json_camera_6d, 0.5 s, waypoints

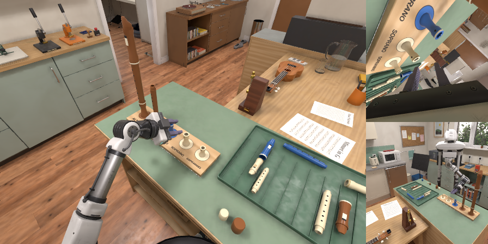R -25 20 721, 67 -3 74, -36 -88 29, 37. Base. Camera 645, 0 -73 -69
{"arm": {"position": [-0.025, 0.020, 0.721], "rotation": [-0.649, 0.465, 0.602, -0.364, -0.885, 0.291], "gripper": 0.037}, "base": [0.000, 0.000, 0.000]}

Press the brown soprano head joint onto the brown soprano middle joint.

{"arm": {"position": [0.105, 0.069, 0.677], "rotation": [-0.796, -0.122, 0.593, 0.163, -0.986, 0.016], "gripper": 0.037}, "base": [0.000, 0.000, 0.000]}
